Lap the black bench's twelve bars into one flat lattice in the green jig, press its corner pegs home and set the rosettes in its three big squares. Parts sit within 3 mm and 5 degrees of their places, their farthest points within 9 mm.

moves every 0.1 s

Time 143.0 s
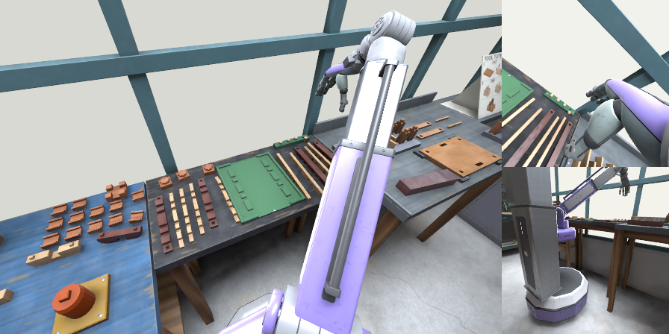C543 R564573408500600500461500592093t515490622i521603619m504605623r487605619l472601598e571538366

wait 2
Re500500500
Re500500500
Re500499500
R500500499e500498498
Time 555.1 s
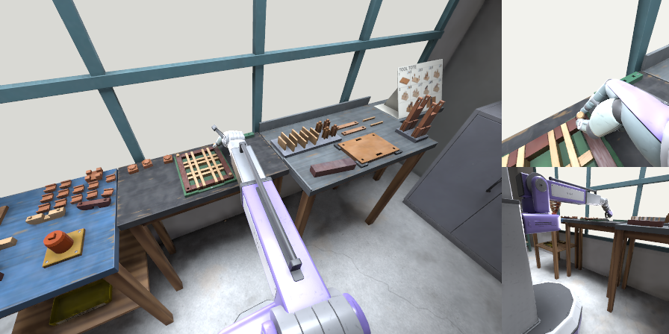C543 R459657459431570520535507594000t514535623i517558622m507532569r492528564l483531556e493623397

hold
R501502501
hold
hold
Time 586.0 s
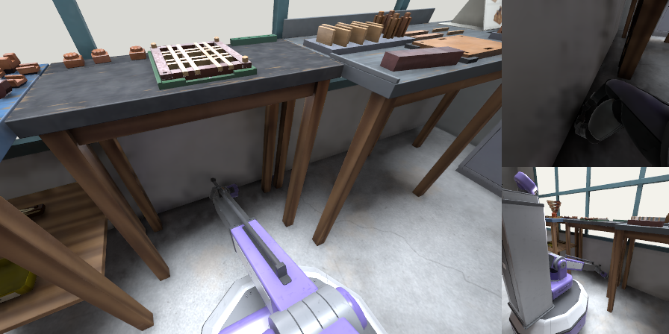C543 R468746462475583550589500545008t516529622i515569623m507535584r492531576l482532568e467695402

Rt500504499i500495499m500499496r500499496l501499497
Rt500505499i500494499r500499496l501500498
Rm500500497r500499496
Rt500506499l501500499
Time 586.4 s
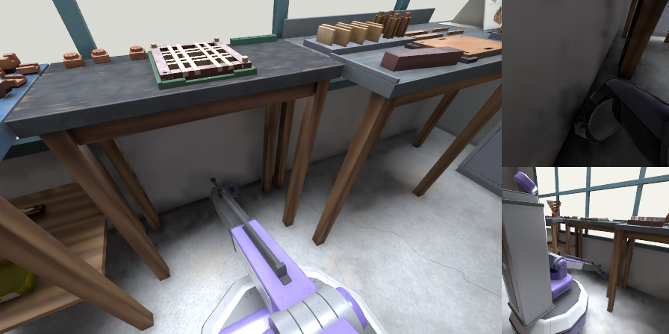C543 R468746462475583550589500545007t516529622i515568623m507534580r492530572l483531564e467695402

R501497498
R503496494
R505496489
R507497483
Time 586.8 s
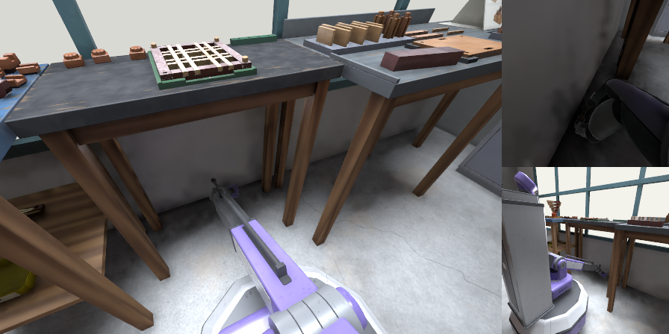C543 R469745460475582550589500545007t515529622i515568623m507534579r492529571l483531563e468694400

R510498477
R512498473
R513498471
R513499470
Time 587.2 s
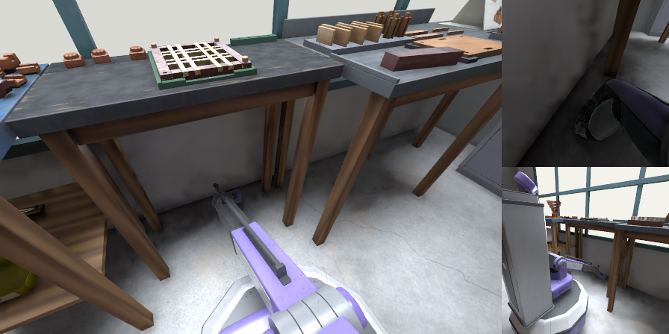C543 R474745450474582551589500545007t515529622i515568623m507534579r492529571l483531563e473693389

R512500472
R510501476
R509501481
R506501487
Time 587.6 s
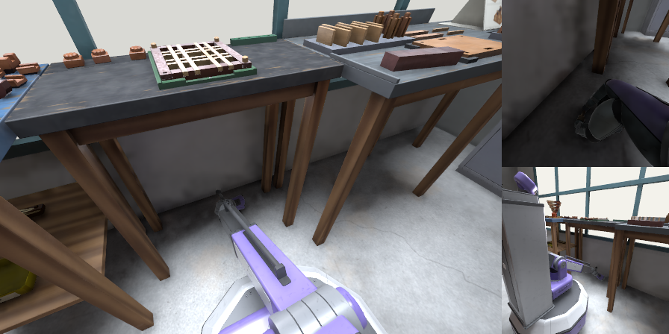C543 R478745440474582551589500545007t515529622i515568623m507534579r492529571l483531563e477693380

R504501492
R501501496
R501501499
hold
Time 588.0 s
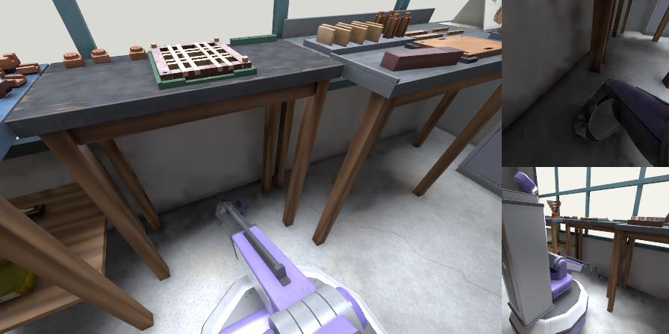C543 R479746437475582551589500545007t515529622i515568623m507534579r492529571l483531563e478694378

hold
hold
Rt500503499i500498500r500500499
Rt501500500i500499500r500500501l499500500
Rt500499500i500501500r499500500l499500500
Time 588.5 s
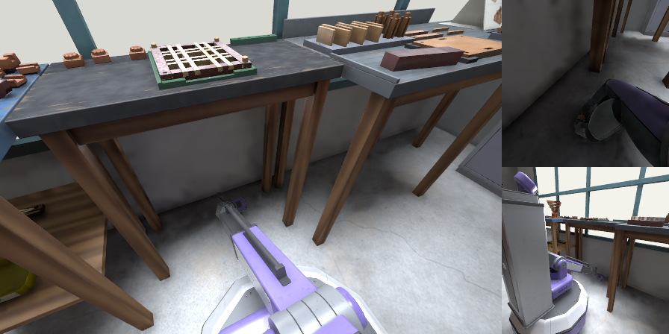C543 R479746438475582550589500545007t515529622i515569623m507534579r492529571l483531563e478694378

Rr500500499l501500500
Rt500499500i500501500r500500499l501500500
Rt500498500i500501500
Rt500495500i500505500m500500501r500500501l500500501
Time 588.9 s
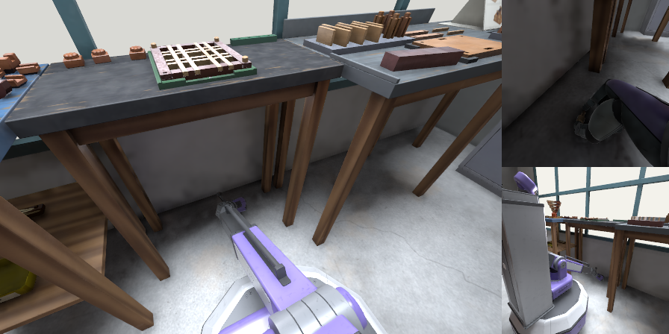C543 R479746438475582550589500545010t516527623i515570623m507534579r492529571l483531563e478694378

Rt500491500i500508500m500501503r500501503l500501502
Rm500501505l500501504
Ri500503500m500501505r499501503l500502504
Rm499501505r499501503l500501502
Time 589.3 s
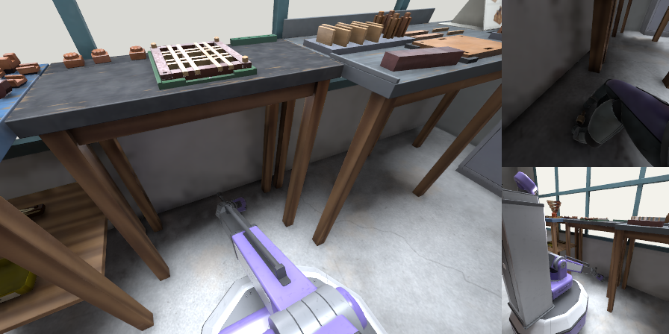C543 R479746438475582550589500545022t516519622i515577623m507535585r491531575l482532567e478694378

Ri500499500r499501503l500501502
Rl500500502
Rr500500502
Rl500500502
hold
Rl500500502
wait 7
R500491500
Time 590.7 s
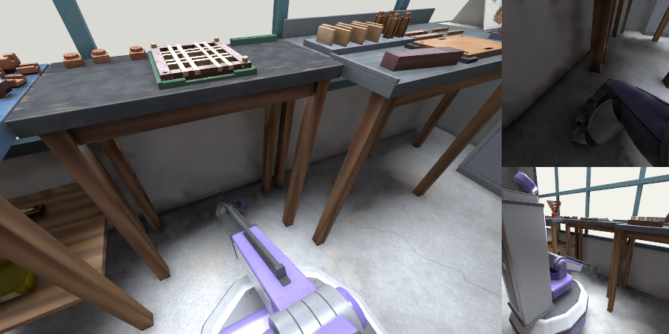C543 R479746438475583550589500545022t516519622i515576623m506536586r491531579l482532570e478694378

R499482500500499499500
R499476500499494493500
R499477501499488487500t499503500i500495500
R499484502499482482500t499506500i500492500
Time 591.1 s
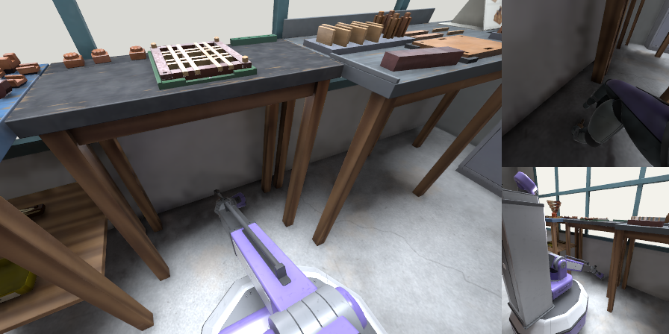C543 R479737438480586547583490555020t515520622i515574623m506536586r491531579l482532570e478687377

R499493502498479480500i500492500
R499498501497478479500t500505500
R500499501497477479500t500501500i500497500
R499499502496476480500t501507498i501493499m500500499r500500498l501500499
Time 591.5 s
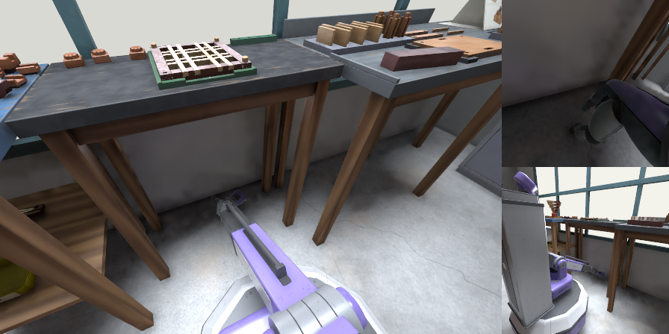C543 R479737438493592538555472578011t515525622i515567623m506536586r491531579l482532570e479687376

R499499502494476481500t500503499i500499500m500500501r500500499l500500501
R499499502493476482500t500502500i500501500
R499499501493476482500
R499499501492475483500
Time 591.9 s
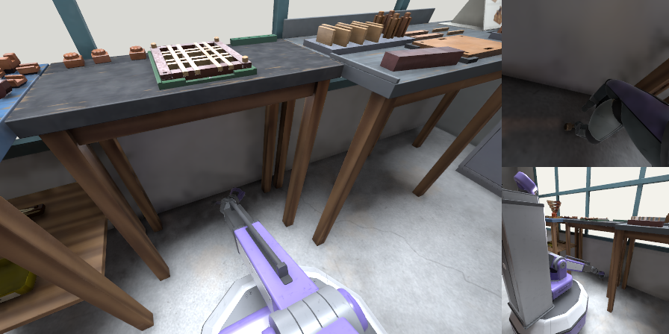C543 R479737438506596529517470594008t515528622i515566623m506536587r491531578l481532571e483685377

R499499502491475483500l501501500
R499498502490475484500
R499498502489475485500
R499499502488476486500
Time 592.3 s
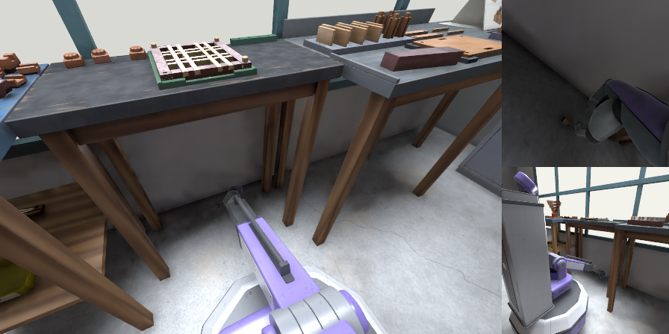C543 R479737439519596519478485597008t515528622i515566623m506536587r491531578l482532570e487681381

R499499502489478487500
R499499501491483490500
R500499500494489494500
R500499500497494497500
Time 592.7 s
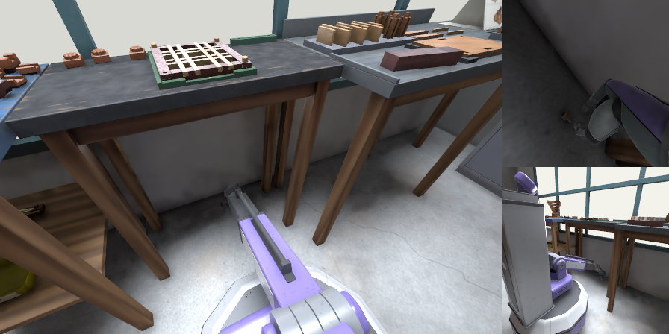C543 R479737439528595514458499591008t515528622i515566623m506536587r491531578l482532570e488678387

hold
hold
hold
R498500498501500497500
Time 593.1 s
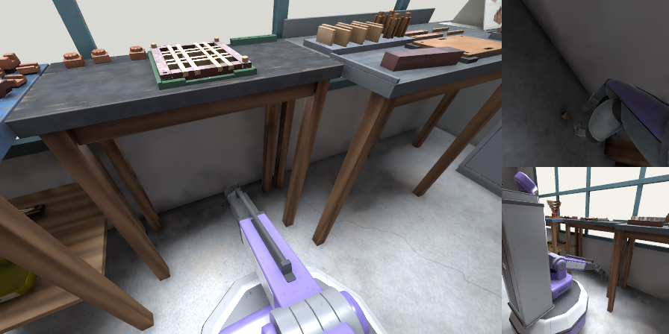C543 R479737439529595514457500590008t515528622i515566623m506536587r491531578l482532570e488677387

R495500496503501493500
R492500494505501487500
R490501492508501483500
R488503491509501481500
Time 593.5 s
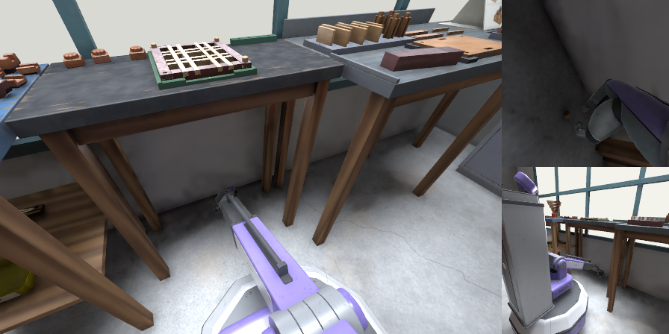C543 R477737437543588519458501591008t515528622i515566623m506536587r491531578l482532570e479680383

R488505492509501482500
R490509494507500486500
R494513496504500491500
R497510498502500496500
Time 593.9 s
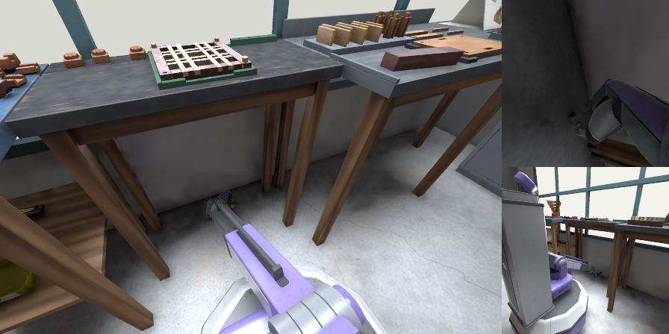C543 R473741434560575527459500591008t515528622i515566623m506536587r491531578l482532570e469688378

hold
hold
hold
hold
R502502501
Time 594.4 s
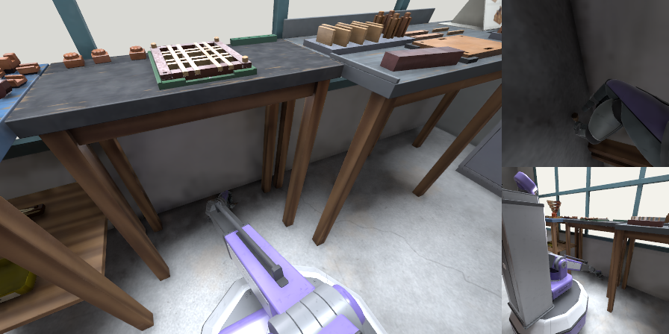C543 R473741434561575528458500591008t515528622i515566623m506536587r491531578l482532570e468689377

R503506503
R505509504
R506510504
R507509504
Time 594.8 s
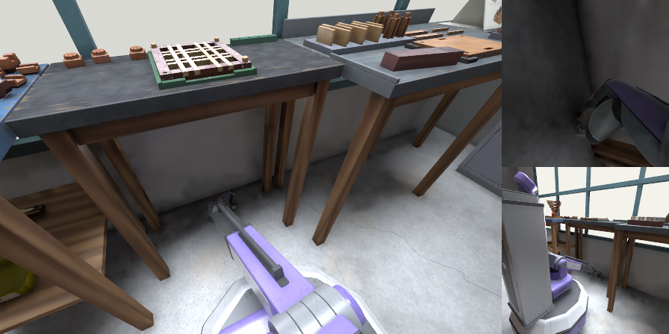C543 R475745436561575528459500591008t515528622i515566623m506536587r491531578l482532570e470692379

R506507503
hold
hold
Rt501502500i500498500
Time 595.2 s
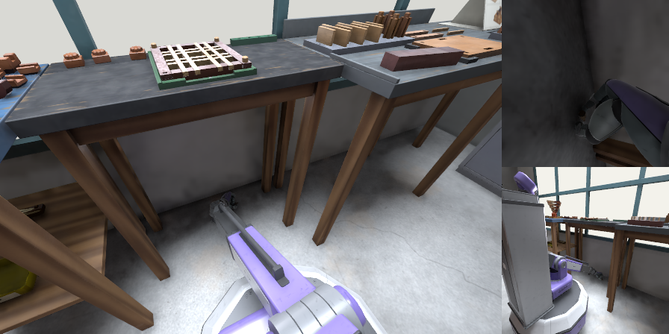C543 R476747436561575528459500591008t514528622i515566623m506536587r491531578l482532570e471694380

Rt501505500i501495499
hold
Rt501506500
Rt501506500i499502501
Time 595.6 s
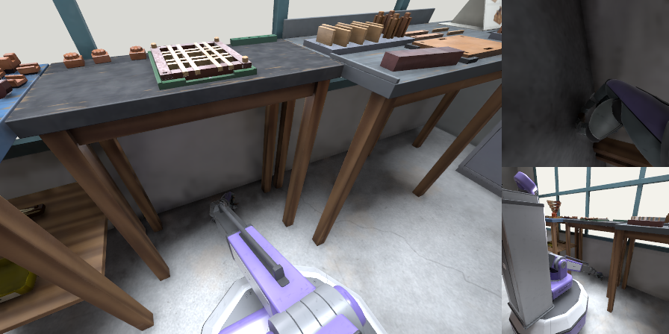C543 R477747436561575527459500591002t514531623i516561622m506536587r491531578l482532570e471694379

Rt501506500i499504501
Rt501506499i499502500
Rt501507499i500498500
Rt501507499i500498500
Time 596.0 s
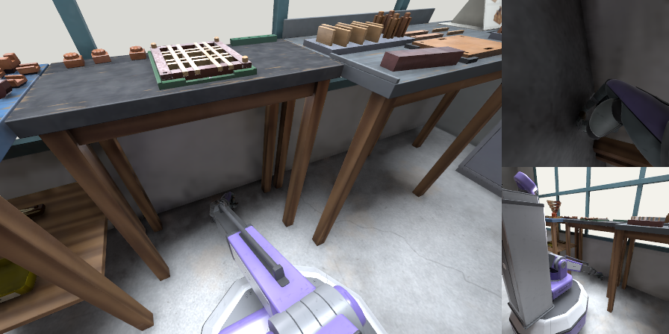C543 R477747436561575528459500591000t514536622i515564622m506536587r491531578l482532570e471694379

Rt502502499i500504500
Rt503508497i501496499m500500498r500500498l500500499
Rt503515494i502487497m501498496r500499496l501499496
Rt504520491i503480495m501498496
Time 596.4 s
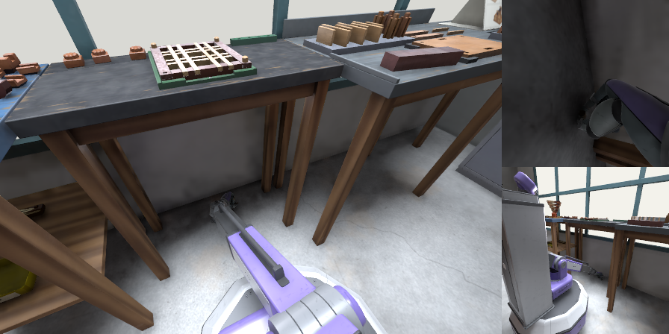C543 R477747436561575528459500591000t514538622i516564622m506535585r491531576l482532568e471694379

Rt503517493i502486497m501498496r500499496l502500496
Rt502510496i501493499m500498496r500499496l502500496
Rt501508497i500495499m500498496r500499496
Rm500498496r500499496l501499496
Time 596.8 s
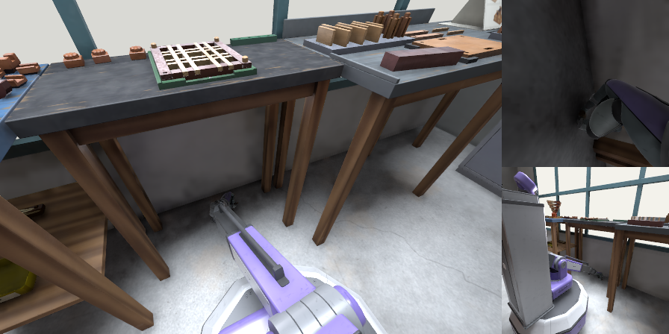C543 R477747436561575528458500591000t514538622i516563622m506534583r492530572l483531563e471694380

Rt502509497m500498496r500499496l500499496
R500499500m500499496r500499496
R500496500m500499496r500499496l500500497
R500493500m500499496r500500496l501500497
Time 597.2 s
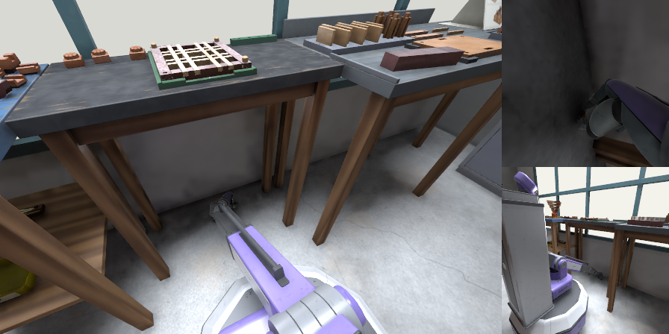C543 R477746436561575528458500591000t515538622i516564622m506533579r492528568l483531559e471694379

R500490500m500499496r500500496
R500486500m500499496r500500496
R500482501t501508497m500499496
R501481500m501499496
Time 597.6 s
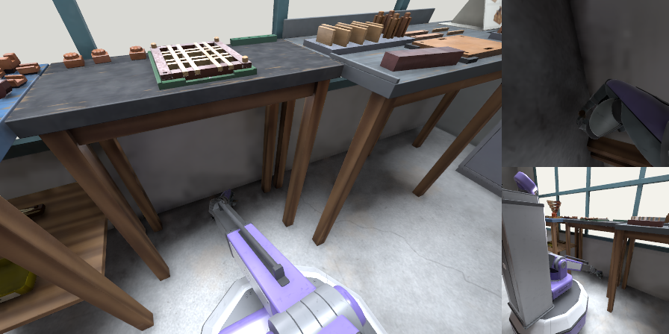C543 R476741437561575528458500591000t515538622i516564622m507532575r492528565l484531556e471689379

R501481500500500499500
R500484500m500500497
hold
hold
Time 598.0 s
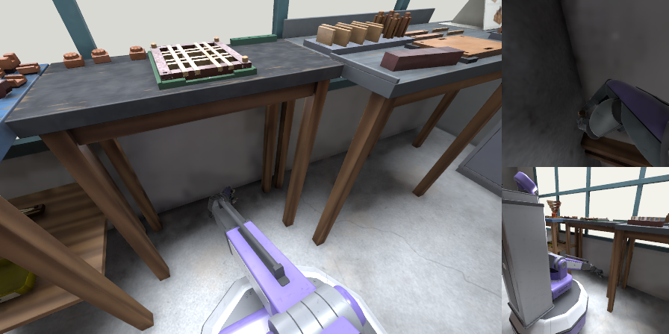C543 R477736437561574528458500591000t515538622i516564622m507532571r492528565l484531556e471684379

Rm500500498r500501498
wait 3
B497500500
B489501500
B476501500
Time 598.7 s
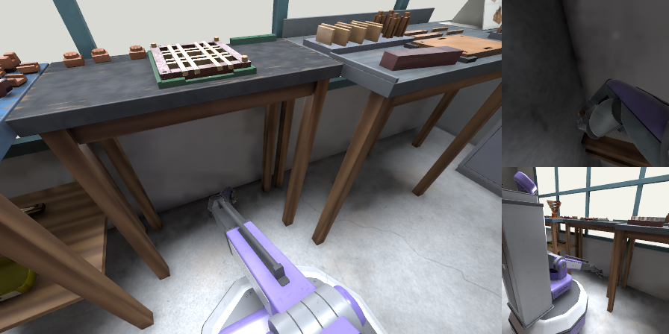C543 R477736435561574528458501591000t515538622i516564622m507532570r492529564l483531556e471684378

B464502500
B454503500
B447503500
B440503499
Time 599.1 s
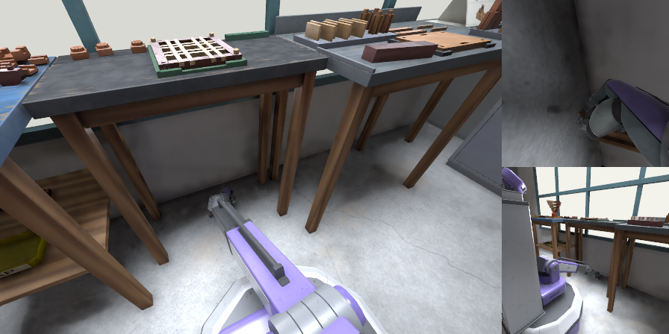C543 R474737435561574527459500591000t515538622i516564622m507532570r492529564l483531556e469685374

B436503499
B437504500
B440504500
B444503500
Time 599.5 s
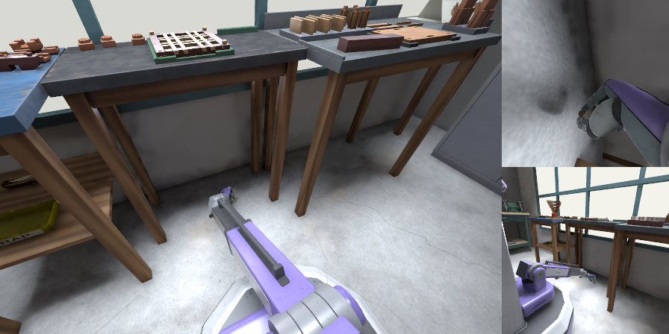C543 R478737430561574528458500591000t515538622i516564622m507532570r492529564l483531556e472686373

B451502500
Rt500508497i501494499 B460502500
B470502500
B483501500
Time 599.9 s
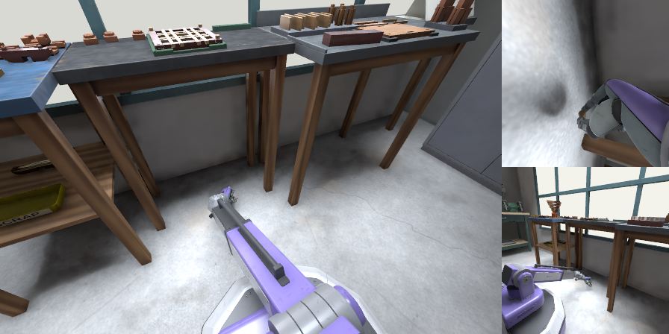C542 R475733438562574527460500592000t514538621i516564622m507532570r492529564l483531556e469682380

hold
hold
hold
hold
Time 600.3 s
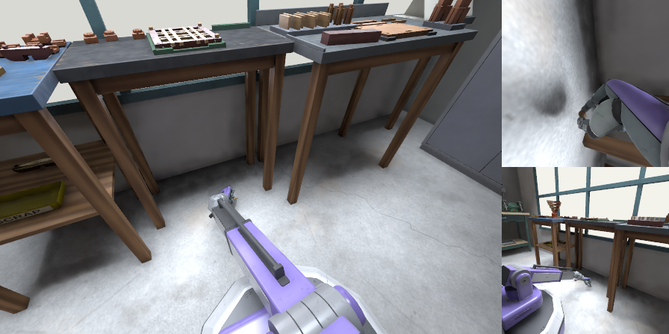C543 R480736435561574527459500591000t513538621i516564622m507532570r492529564l483531556e474684377

R501491498500501502500
R502482496501503504500
R503470492501505507500
R503460490501506510500
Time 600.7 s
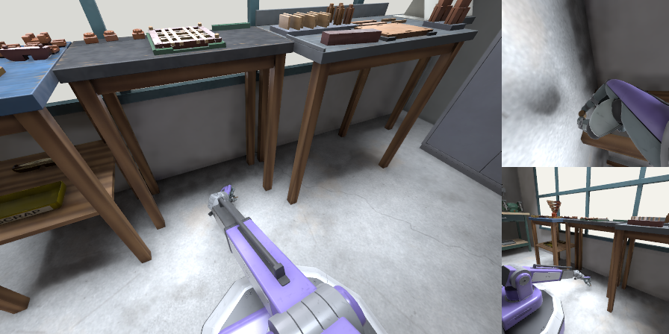C543 R480731434559576526461498592000t513538621i516564622m507532570r492529564l483531556e475678375

R505450487501508513500
R506444486501510514500
R506442485501510514500t502509497i501493499
R505442485501510513500t502511496i501491498
